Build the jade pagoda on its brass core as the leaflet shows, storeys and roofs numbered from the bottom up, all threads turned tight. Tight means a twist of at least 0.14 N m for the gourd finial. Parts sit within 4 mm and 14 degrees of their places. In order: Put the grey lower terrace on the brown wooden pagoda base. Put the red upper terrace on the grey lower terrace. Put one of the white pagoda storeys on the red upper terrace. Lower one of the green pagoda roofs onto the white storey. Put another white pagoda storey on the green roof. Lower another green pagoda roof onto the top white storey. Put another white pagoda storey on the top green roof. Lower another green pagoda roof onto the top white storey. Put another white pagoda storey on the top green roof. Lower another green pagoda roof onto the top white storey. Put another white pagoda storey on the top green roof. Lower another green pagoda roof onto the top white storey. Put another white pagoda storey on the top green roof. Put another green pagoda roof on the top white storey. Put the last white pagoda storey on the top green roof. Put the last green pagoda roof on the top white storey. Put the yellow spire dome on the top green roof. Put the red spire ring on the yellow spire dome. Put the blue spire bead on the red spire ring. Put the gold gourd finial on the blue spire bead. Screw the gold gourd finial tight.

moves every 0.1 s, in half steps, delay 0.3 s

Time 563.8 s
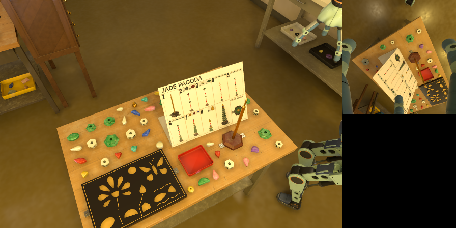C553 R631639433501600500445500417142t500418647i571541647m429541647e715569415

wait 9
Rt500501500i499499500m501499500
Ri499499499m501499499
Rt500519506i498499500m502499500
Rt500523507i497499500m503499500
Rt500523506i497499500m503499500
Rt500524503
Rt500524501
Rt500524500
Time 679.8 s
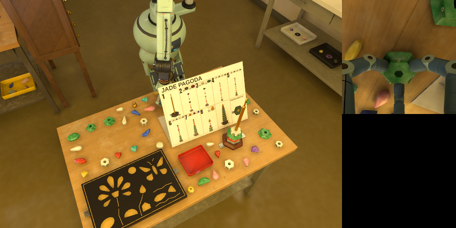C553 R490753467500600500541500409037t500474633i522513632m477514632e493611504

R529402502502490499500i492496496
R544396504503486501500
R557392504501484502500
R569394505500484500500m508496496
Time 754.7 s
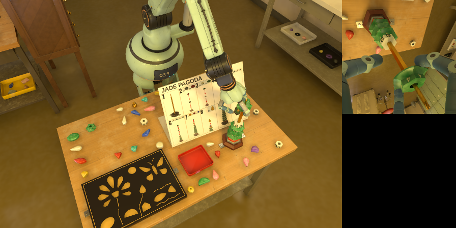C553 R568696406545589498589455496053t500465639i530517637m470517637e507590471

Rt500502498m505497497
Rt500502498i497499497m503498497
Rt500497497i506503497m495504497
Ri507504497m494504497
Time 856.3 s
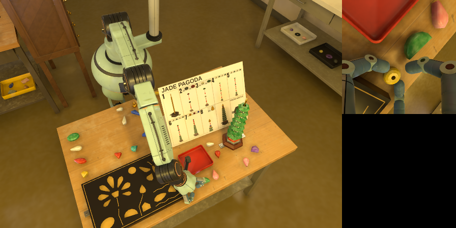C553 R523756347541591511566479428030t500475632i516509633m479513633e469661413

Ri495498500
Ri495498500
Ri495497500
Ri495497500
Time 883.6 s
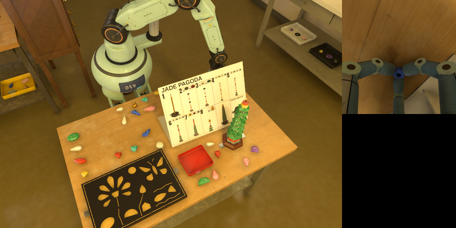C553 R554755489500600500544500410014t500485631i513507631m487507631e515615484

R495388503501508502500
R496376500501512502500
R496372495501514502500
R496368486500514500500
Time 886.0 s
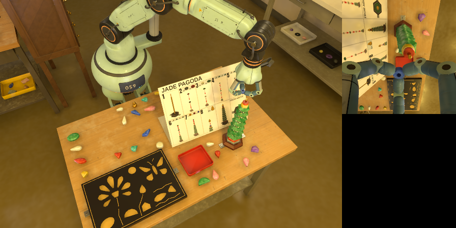C553 R567676408500600501494501400014t500485631i513507631m487507631e495605455

hold
hold
R503500501
R507502501
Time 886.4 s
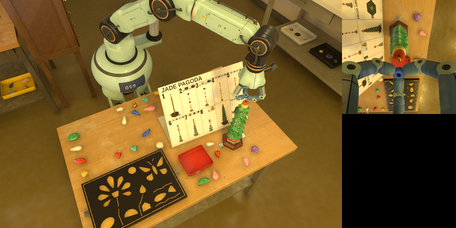C553 R569677405500600500494500400014t500485631i513507631m487507631e497609454

R510504502i496496498m506498497
R511506504
R508508503
R505510502
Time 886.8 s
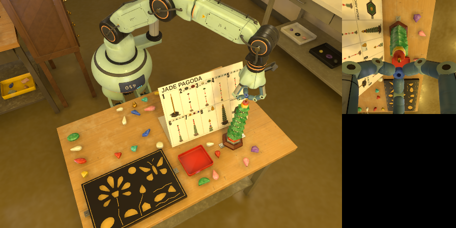C553 R570677405500600500494500400014t500485631i513507631m487507631e497609454

R503510501
R501510502
R501512502
R500512500
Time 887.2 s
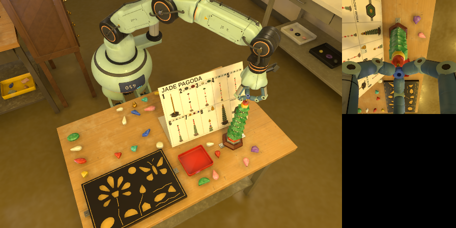C553 R571679406500600500494500400014t500485631i514507632m487507631e499611454

R500512500
R500510500
R502510499i494497496m504497497
R502512499
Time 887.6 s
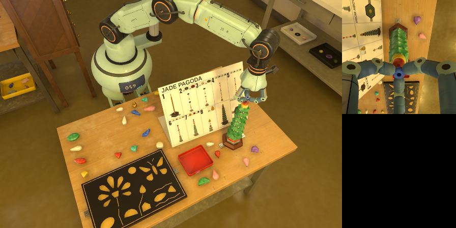C553 R572682406500600500494500400014t500485631i514507632m487507631e499611454

R500512500
R500512500
R500512500
R500508500
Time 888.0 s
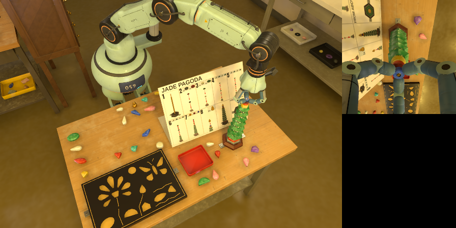C553 R572684406500600500494500400014t500485631i513507631m487507631e499612453

hold
hold
R500500500
hold
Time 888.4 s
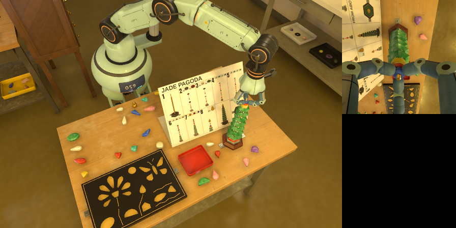C553 R572686406500600500494500400014t500485631i513507631m487507631e499612453

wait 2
Rt500502499i497498499m504499499
Rt500501500i499499500m501500500
Rt500498500i501501500m499501500
Rt500496500i503502500m497502500
Rt500493500i506504500m494503500
Rt500491500i509505500m491505500
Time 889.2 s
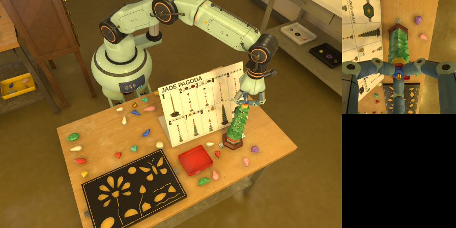C553 R571685406500600500494500400015t500484631i513507632m486507632e499612453

Rt500494501i507504501m494504501
hold
Rt500499501
hold
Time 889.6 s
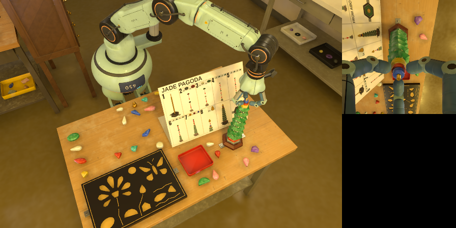C553 R572686406500600500494500400030t500476631i519511632m480511631e499612453

R500498500
R500488500
R500474500
R500458500
R493450499500496500500
R476456500500492500500
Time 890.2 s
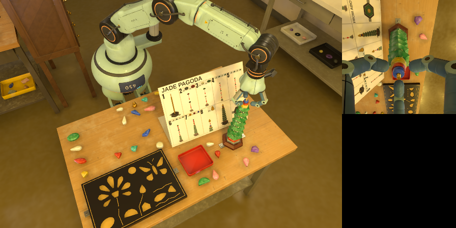C553 R572685406500600500494500400035t500474633i522513632m478512632e499612453

R456468501501488502500
R431484499501482502500
R411500498500476500500
R393514497500470500500
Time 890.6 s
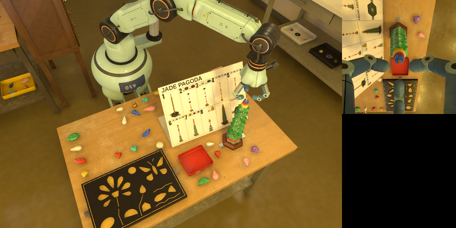C553 R569675406501600500497500400035t500474633i522513632m478512632e497608454

R379524497500466500500
R377532498499464503500
R380538499499462503500
R382542498501460502500
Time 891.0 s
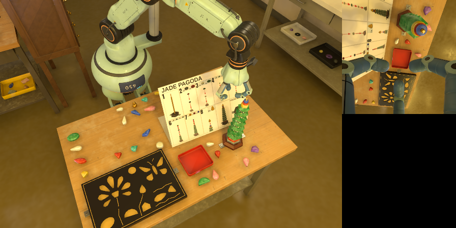C553 R551675406501600500515500401035t500474633i522513632m478512632e483594458

R379544497501460502500
R379546497499458503500
R382546498499458503500
R382548498499456503500
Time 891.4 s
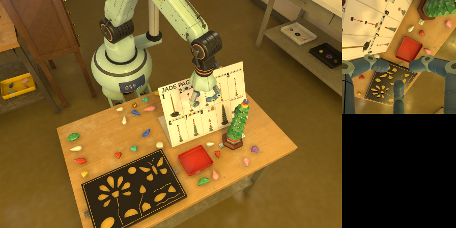C553 R524683405501600500542500409035t500474633i522513632m478512632e468584462

R384548497499456503500
R382550498501454502500
R382550498501454502500
R384550497499456503500
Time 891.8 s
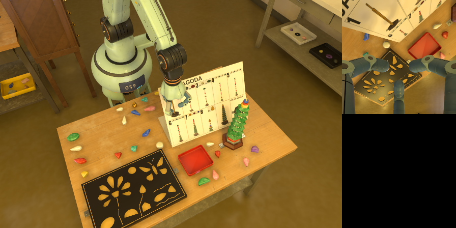C553 R498693405501600500569499427035t500474633i522513632m478512632e458579464

R384552497499456503500
R381552496499454503500
R381552496499456503500
R381554496499458503500
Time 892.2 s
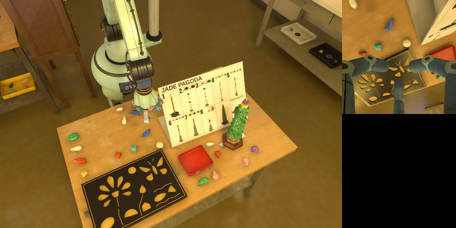C553 R472704405501600501589499455035t500474633i522513632m478512632e452579462

R382554498499458503500
R384552497499458503500
R381554496499460503500
R383554495499462503500
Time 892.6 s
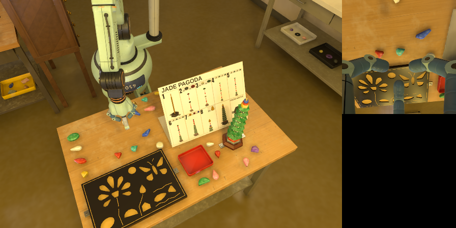C553 R446716404501600501599499486035t500474633i522513632m478512632e444582454

R384552497499462503500
R386550496499466503500
R395546497499470503500
R408540497499476503500
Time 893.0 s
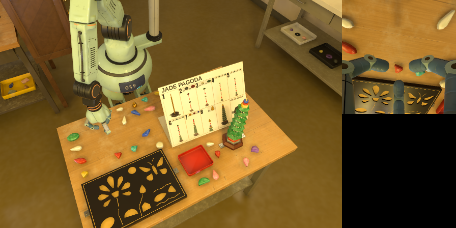C553 R421727404501600501599499516035t500474633i522513632m478512632e433588444

R428532498499482503500
R451522499499488503500
R468512497499492503500
R484506499
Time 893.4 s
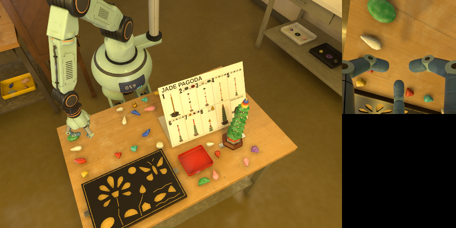C553 R399737403501600500592499538035t500474633i522513632m478512632e419596436

hold
R502500499500500500500
hold
hold
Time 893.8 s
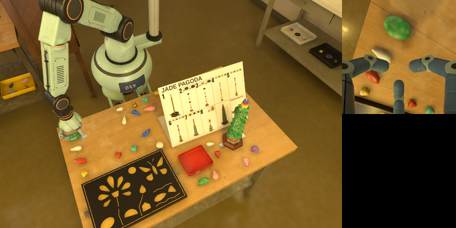C553 R391740403500600500590500544035t500474633i522513632m478512632e414599435

hold
B499503500
B498507500
B497511500
B495515500
B494518500
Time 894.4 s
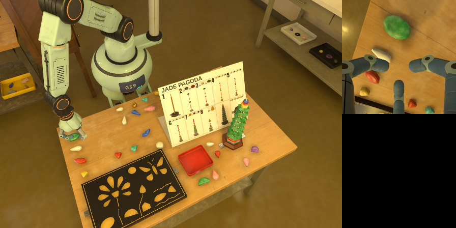C553 R391740404500600500590500544035t500474633i522513632m478512632e414599435

B493522499
B492525499
B491529499
B490531500
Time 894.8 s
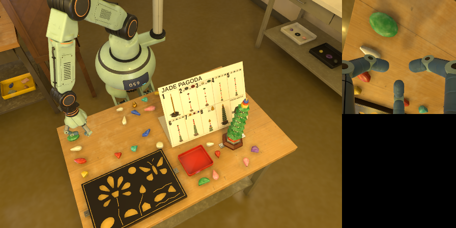C553 R396740409500600500590500544035t500474633i522513632m478512632e419600439

B489534500
B489535500
B489536499
B489537499
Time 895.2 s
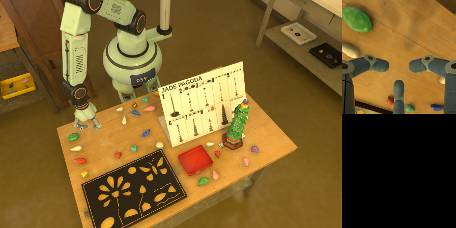C553 R406740418500600500590500544035t500474633i522513632m478512632e427600449

B488538499
B488538499
B488538499
B488537500
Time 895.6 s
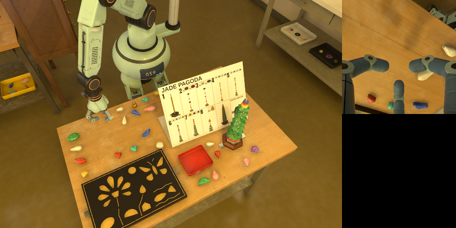C553 R418740430500600500590500544035t500474633i522513632m478512632e439600460

B489535500
B489534500
B490532499
B491529499
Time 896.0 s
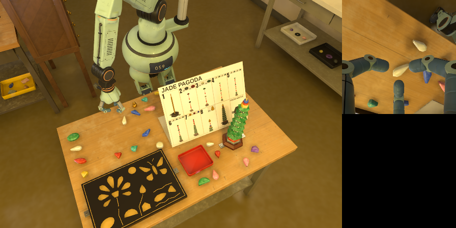C553 R430740443500600500590500544035t500474633i522513632m478512632e451599473

B492526499
B493523500
B494520500
B495515500
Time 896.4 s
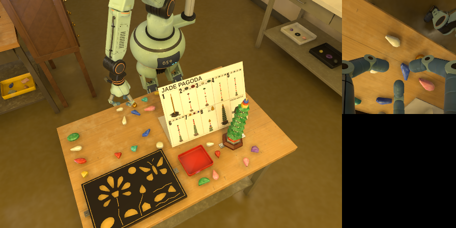C553 R439740453500600500590500544035t500474633i522513632m478512632e462599483

B496512500
B497508500
hold
hold
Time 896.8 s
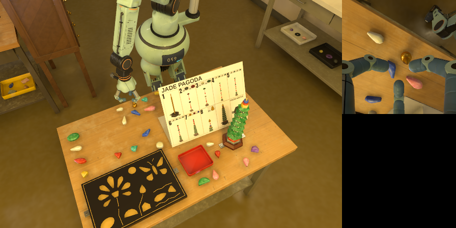C553 R445740459500600500590500544035t500474633i522513632m478512632e468599490

hold
hold
hold
R510496502
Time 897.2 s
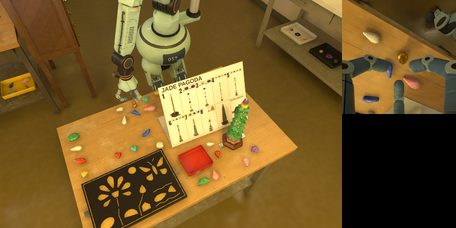C553 R446740460500600500590500544035t500474633i522513632m478512632e470599491

R516494501500498500500
R512496501
hold
hold
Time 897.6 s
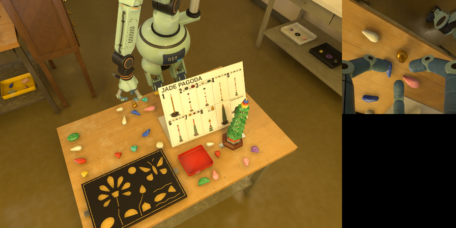C553 R447740460500600500590500544035t500474633i522513632m478512632e470599491

hold
R503516501
R504534503
R504540503
R504540503
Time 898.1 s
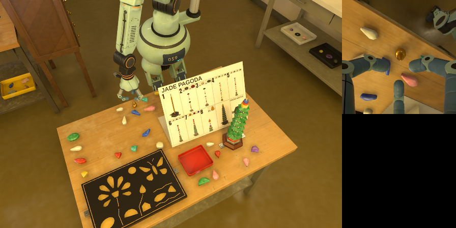C553 R448739460500600500590500544035t500474633i522513632m478512632e471599492

R503540501
R500538500
R500534500
R500528500
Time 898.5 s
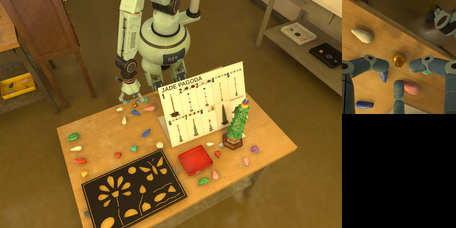C553 R449747461500600500590500544035t500474633i522513632m478512632e469604487

R500522500
R501516502
R500512500
R500508500
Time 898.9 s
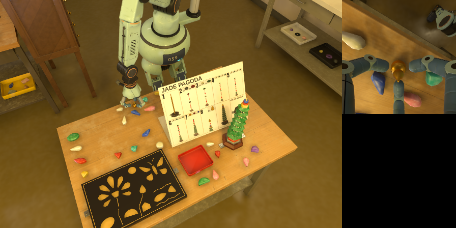C553 R449755461500600500590500544035t500474633i522513632m478512632e468610483

R500504500
hold
hold
Rt500506500i496498500m504498500
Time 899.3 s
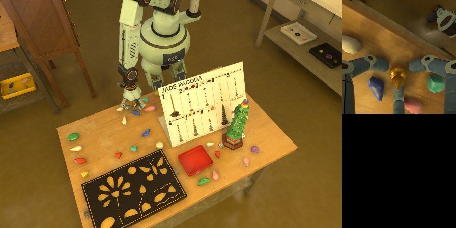C553 R449757461500600500590500544035t500474633i522513632m478512632e467612482

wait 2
Rt500498500i496498500m504498500
Ri496498500m504498500
Rm499500500
Rt500501500i500499500m501499500
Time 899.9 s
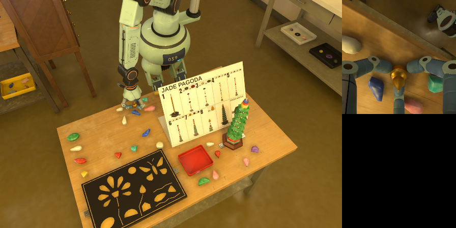C553 R449757461500600500590500544027t500479632i519511632m481511632e467612482

Rt500504498i497498497m504498497
Rt500507497i494496495m508496495
Ri492496495m509495495
R500496500t500506497i492496496
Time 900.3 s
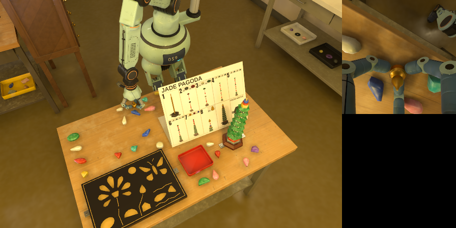C553 R449757461500600500590500544026t500477632i516510632m482510632e467612482

R500488500
R500476500
R500462500
R501444502500498500500
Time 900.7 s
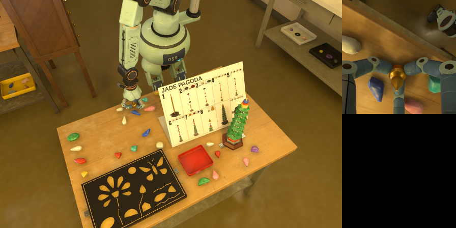C553 R449757461500600500590500544021t500479632i515509631m484509631e467612482

R499426503500492500500
R499402503500486500500
R504382505500482500500
R518374500502478499500
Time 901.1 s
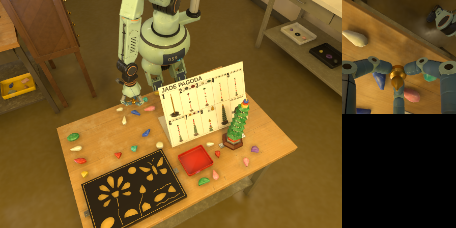C553 R449749461500600500589500545021t500480632i515509631m484509632e469605486

R535376495503476501500
R553380486503474501500
R572388479502472499500
R587400473502472499500
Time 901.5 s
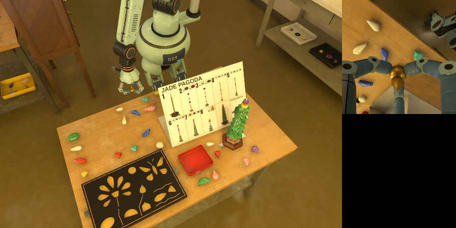C553 R451725462500600499583500556021t500480632i515509631m484509632e476589501

R597416467502472499500
R607426460501470497500
R615436457501470497500
R618446455499470498500
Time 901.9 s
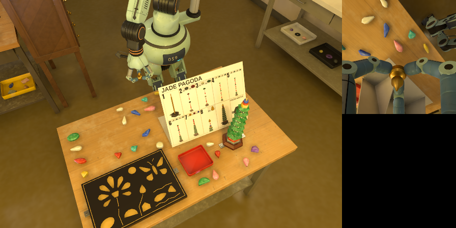C553 R465701458499600500570501571021t500480632i515509631m484509632e488578516

R622454454499470498500
R623460451501468497500
R624468448501470497500
R626474447501470497500
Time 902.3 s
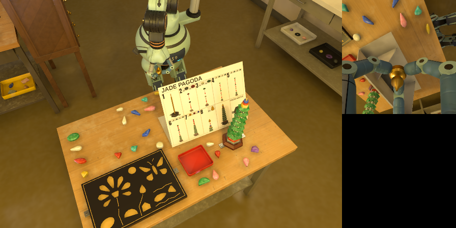C553 R489687449499600500553501585021t500480632i515509631m484509632e496576521

R626478447501470497500
R627482447499470498500
R627486445499472498500
R626490443499472498500
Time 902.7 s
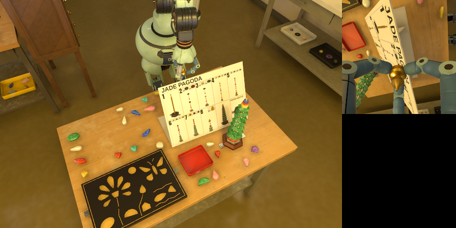C553 R515680438499600500532500595021t500480632i515509631m484509632e503579516

R623494442499474498500
R623498442499476498500
R620500439501476497500
R600504444500480496500
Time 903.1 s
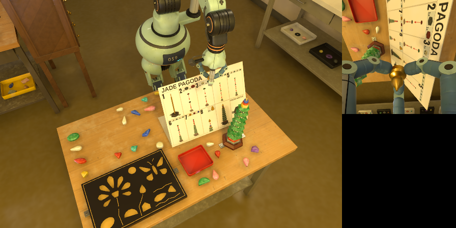C553 R542676427499600500511500599021t500480632i515509631m484509632e513588504

R575508453498486496500
R550506465499490498500
R527504478i494495497m509496495
R514504487499498498500
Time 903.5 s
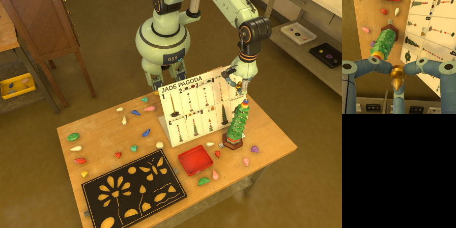C553 R566676414499600501494499600021t500480632i515509631m484509632e526606491

hold
hold
Ri492496495m507496495
hold
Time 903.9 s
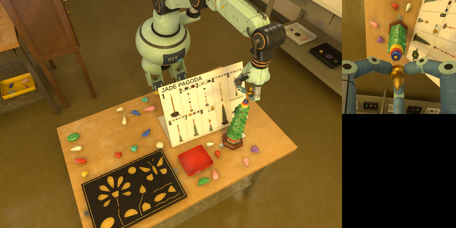C553 R574677409500600500489500599021t500480632i516508632m485509631e531618484

R499500498
R496502495
R492504493
R492506493
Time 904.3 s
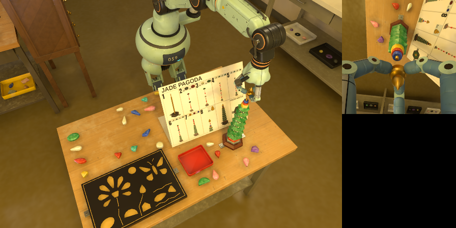C553 R574677408500600500489500599021t500480632i516508632m485509631e531618484

R493506494
R496508495
R496510497
R496510497
